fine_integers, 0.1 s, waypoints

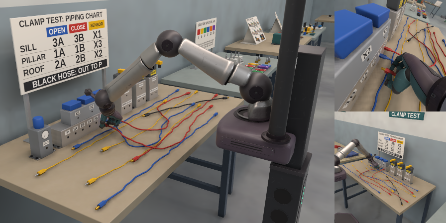R 707 76 28, 38 2 -93, 1 -100 -2, 3, tips 19 34 106, 18 58 107, 6 45 63, -10 43 56, -22 42 50. Base. Camera -234 1180 671, 46 -81 -37, -87 -50 2
70749,7605,2753,-30616,-108,-6019,308,1881,3383,10596,1834,5840,10735,636,4543,6265,-1012,4316,5562,-2223,4216,5033,0,0,0

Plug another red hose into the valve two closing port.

71202,7199,2422,-30633,-46,-5993,0,1927,4100,10246,1928,5266,10494,639,4534,6199,-1030,4336,5561,-2123,4040,5186,19,17,5
